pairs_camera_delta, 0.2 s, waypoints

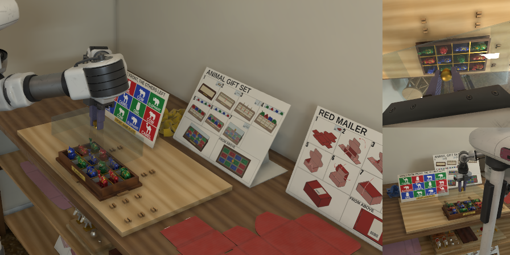R -302 -12 1629, -11 89 44, 73 37 -58, 24. Base. Camera 913, 5 -89 -44

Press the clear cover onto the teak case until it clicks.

position x=+9 y=+22 z=-16 rotation rx=-0.9 ry=+6.2 rz=+3.2 grip=-24 | base forward=+0 left=+0 turn_left=+0.0
